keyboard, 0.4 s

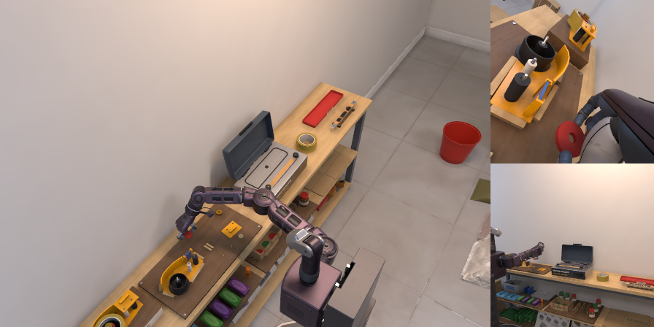R -294 1526 1066, 0 100 0, -74 1 -67, 20, tips 13 16 91, 14 61 91, 6 37 54, -8 34 49, -18 33 44. Base. Camera 2390, -2 72 70, 100 3 0

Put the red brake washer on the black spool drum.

> a11 r9 s87 e1 x15 middle 0 1 -1 ring 0 1 -1 little 0 1 0
